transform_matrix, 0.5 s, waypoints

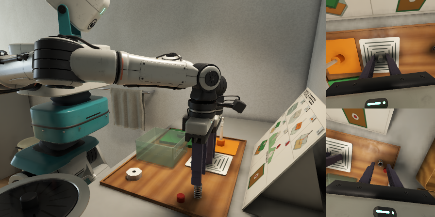R 578 -128 75, 0 0 -100, 0 -100 0, 45. L 576 75 26, 0 0 -100, -1 -100 0, 40. Base. Camera 672 -618 390, -36 90 -26, 93 37 0
right matrix: 1.000 0.000 -0.003 0.578 0.000 -1.000 0.000 -0.128 -0.003 0.000 -1.000 0.075; gripper: 0.045
left matrix: 1.000 -0.009 -0.002 0.576 -0.009 -1.000 0.000 0.075 -0.002 0.000 -1.000 0.026; gripper: 0.040
base: 0.000 0.000 0.000

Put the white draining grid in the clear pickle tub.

right matrix: 1.000 0.001 -0.003 0.578 0.001 -1.000 0.000 -0.128 -0.003 0.000 -1.000 0.075
left matrix: 1.000 -0.009 -0.001 0.576 -0.009 -1.000 -0.001 0.075 -0.001 0.001 -1.000 0.026; gripper: 0.000
